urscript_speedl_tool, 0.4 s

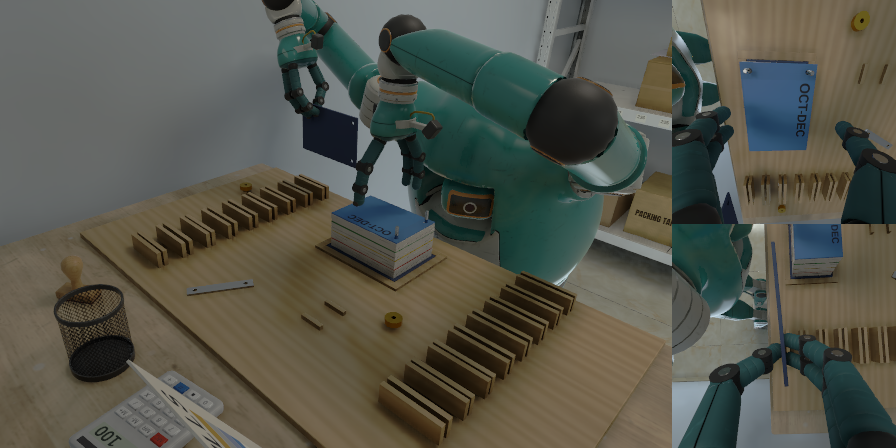R -40 309 1056, 30 91 -30, -70 0 -71, 0, tips 0 -9 144, 12 6 146, -12 6 146. L 93 365 803, -4 100 -5, -72 -6 -69, 116, tips 0 67 146, 12 -66 147, -12 -65 147. Base. Camera 512, 1 48 88, 100 -2 0

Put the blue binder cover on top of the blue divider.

speedl(in_tool([-0.109, -0.001, 0.063, 0.00, 0.00, 0.00]), a=5) # right
rq_move(254) # right
set_thumb([0.000, 0.000, 0.000]) # right
set_index([0.000, 0.000, 0.000]) # right
set_middle([0.000, 0.000, 0.000]) # right
speedl(in_tool([0.002, 0.048, -0.074, -0.74, 0.04, 0.06]), a=5) # left
rq_move(22) # left
set_thumb([0.000, 0.000, 0.000]) # left
set_index([0.000, 0.000, 0.000]) # left
set_middle([0.000, 0.000, 0.000]) # left
set_base([0.000, 0.000, 0.000])
